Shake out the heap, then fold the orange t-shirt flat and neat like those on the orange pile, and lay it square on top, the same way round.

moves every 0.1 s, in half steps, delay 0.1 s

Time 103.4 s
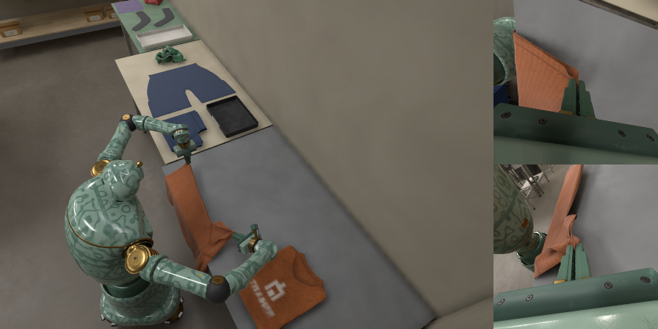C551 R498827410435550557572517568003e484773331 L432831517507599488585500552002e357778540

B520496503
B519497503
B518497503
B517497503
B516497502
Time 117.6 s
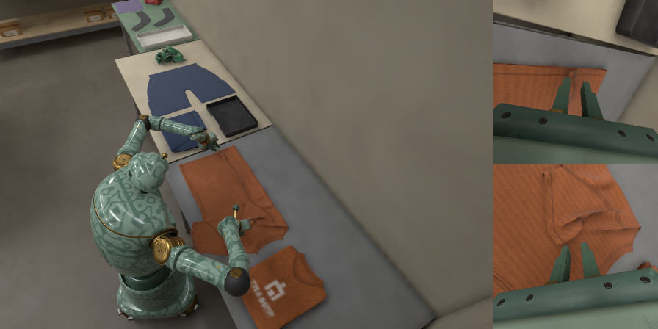C551 R513834424538582544591459498019e500761334 L470838551547585525574447541018e373787550

R507474490512528522500e489524473 L492474494494498508500
R507476493513530520500e493526478 L493478493496498507500
R506478494512530518500 L496480492496498507500
R503484495512530515500 L500484493494498508500
R502488497512532515500 L503488492494500508500
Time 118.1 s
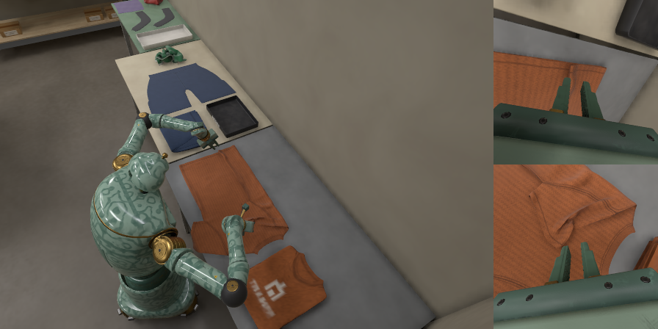C551 R515828422534584543593479469019e498767327 L468832550540589522577454545018e374783550

R501490498512532515500 L503488492494500508500
R500490500512532515500 L503488492494498508500
R499492497510532514500 L503488492494498508500
R501490498510532514500 L503488492494498508500
R501490498512532515500 L503488492496498509500
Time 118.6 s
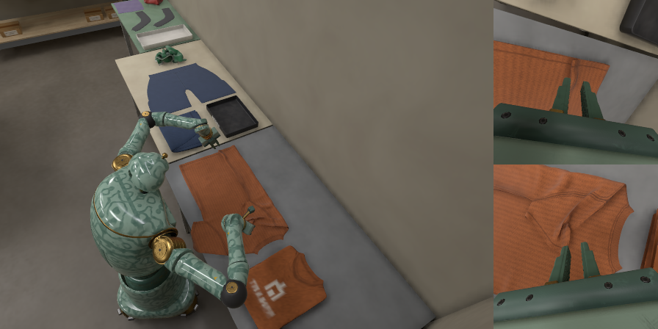C551 R515825421535584541580496440019e498768326 L469830548533593517580463548018e379780549

R501490498512532515500 L503488492496500509500
R501492498512532515500 L504488493496500507500
R500490500512532515500 L503488492496498507500
R501490498512532515500 L503488492494498508500
R501490498512532515500 L503488492494498508500
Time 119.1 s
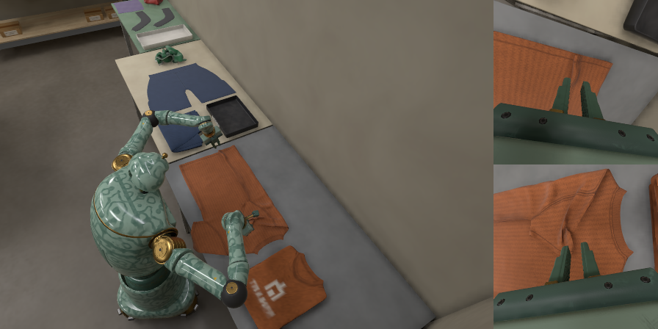C551 R516823421535584540557515419019e498768327 L470827546525596514582472550018e384777548

R498494499513532513500 L502492494496498507500
R497498501513532513500 L501494496497500508500
R496500502513532513500e501492506 L501496496498500506500
R496498502513532513500 L502498494497500505500
R493498503514532512500 L502498494497500505500
